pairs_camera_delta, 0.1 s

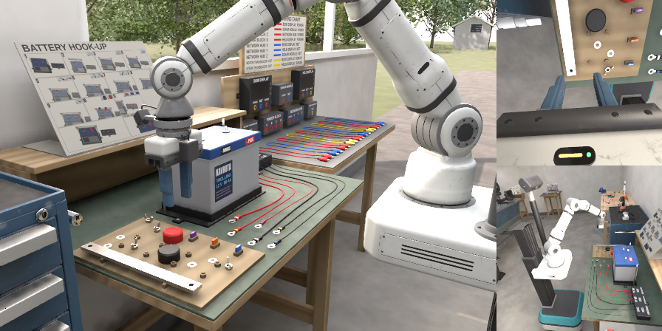R -136 58 814, 0 96 30, 52 -25 81, 42. Base. Camera 487, 1 -96 -30

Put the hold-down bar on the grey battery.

position x=-16 y=+48 z=+1 rotation rx=-0.3 ry=-0.1 rz=+0.4 | base forward=+0 left=+0 turn_left=+0.0
